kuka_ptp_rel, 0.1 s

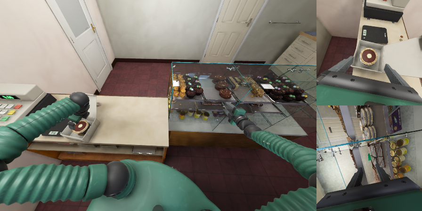R joints 44 54 40 96 121 21 101, 737 -228 1099, 86 35 -38, -35 -14 -93, 46. L joints 128 49 94 124 92 -77 104, 205 620 1141, -13 54 -83, 97 23 0, 110. Torso joints 731. Base. Head 25 52. Camera 102 31 1712, 56 26 -79, 42 -91 0

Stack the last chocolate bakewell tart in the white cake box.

R: PTP_REL {A1 1.97, A2 -2.06, A3 0.50, A4 2.89, A5 -0.18, A6 0.80, A7 0.25}
L: PTP_REL {A1 0.25, A2 -0.03, A3 0.21, A4 0.00, A5 0.09, A6 -0.01, A7 -0.18}
